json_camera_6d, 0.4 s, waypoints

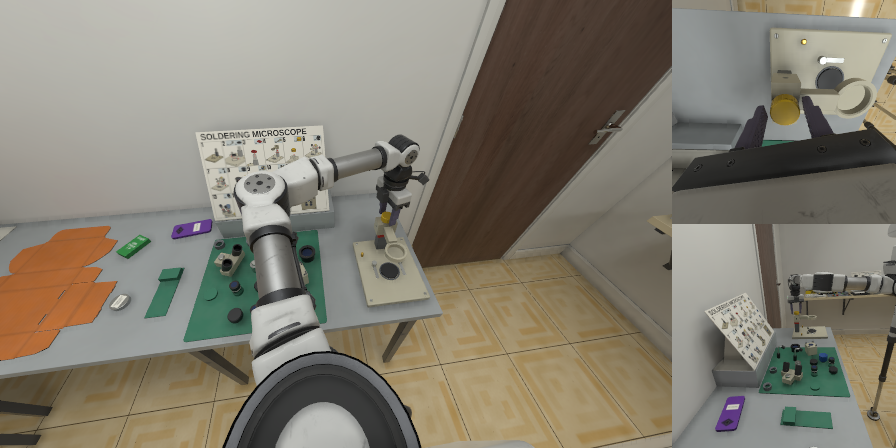R 166 -26 723, 0 70 71, 39 66 -65, 49. Base. Camera 671, 0 -70 -72
{"arm": {"position": [0.166, -0.026, 0.723], "rotation": [0.921, -0.276, 0.274, 0.389, 0.656, -0.647], "gripper": 0.049}, "base": [0.000, 0.000, 0.000]}

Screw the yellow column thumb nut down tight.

{"arm": {"position": [0.166, -0.026, 0.723], "rotation": [0.260, -0.687, 0.678, 0.966, 0.186, -0.181], "gripper": 0.049}, "base": [0.000, 0.000, 0.000]}
